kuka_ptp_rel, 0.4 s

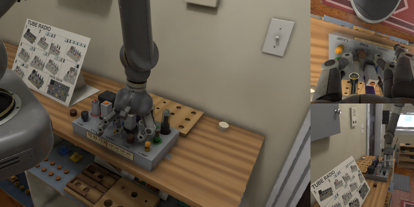R joints -5 39 4 129 0 16 -122, 441 73 81, -3 5 -100, -53 84 6, 28, tips 0 -27 175, 30 97 176, 0 24 178, -30 101 174. Torso joints 885. Base. Camera 53 -463 610, 57 63 -52, 77 -63 7

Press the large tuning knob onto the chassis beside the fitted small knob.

PTP_REL {A1 2.36, A2 -7.05, A3 0.63, A4 -0.96, A5 -2.43, A6 8.23, A7 -4.43}
GRIP(42.2)
SET_thumb({thumb_x 0.0, thumb_y -2.3, thumb_z 0.0})
SET_index({index_x 0.0, index_y 18.9, index_z -13.3})
SET_middle({middle_x 0.0, middle_y 3.1, middle_z 0.0})
SET_ring({ring_x 0.0, ring_y 17.2, ring_z -12.7})
SET_torso({t1 -0.9})
